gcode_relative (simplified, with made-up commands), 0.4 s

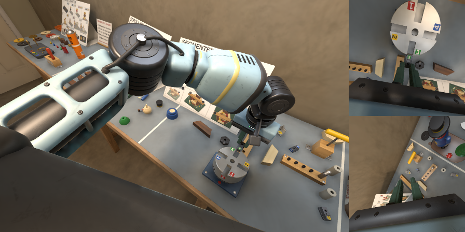R 472 -382 320, 58 0 -81, -74 -40 -53, 21. L 464 -107 111, 4 -1 -100, 37 93 0, 14. Base. Head 19 48. Camera 124 24 555, 63 21 -74, 32 -95 0

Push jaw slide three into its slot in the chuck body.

T2 G91 G1 X7.9 Y-3.0 Z0.6 A-0.2 B-0.7 C0.4 S0.0
